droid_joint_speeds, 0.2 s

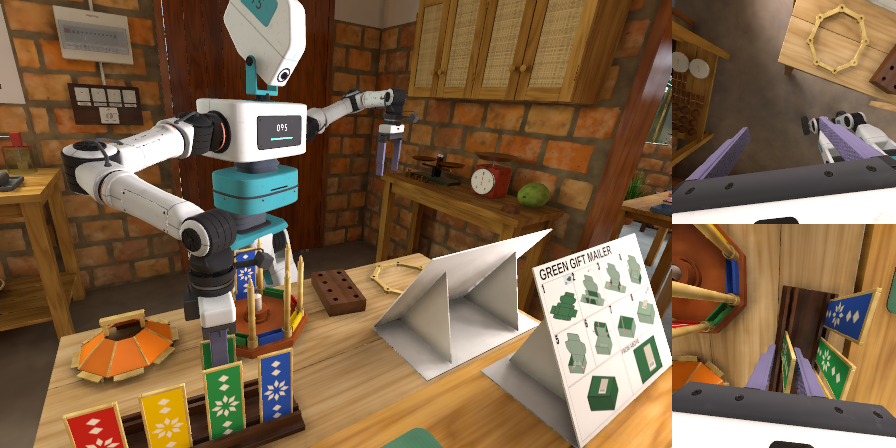R joints 69 72 -79 78 -95 81 -51, 456 -517 86, 0 0 -100, 84 -54 0, 32. L joints -15 109 29 117 -68 93 -145, 350 375 300, 0 0 -100, 0 -100 0, 128. Torso joints 369. Base. Camera 849 -808 538, -48 80 -35, 84 53 6

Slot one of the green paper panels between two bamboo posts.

[-0.05, -0.02, -0.01, -0.03, 0.00, -0.06, -0.01, 0.75, 0.00, 0.00, 0.00, 0.00, 0.00, 0.00, 0.00, 0.00, 0.000, 0.000, 0.000, 0.00]
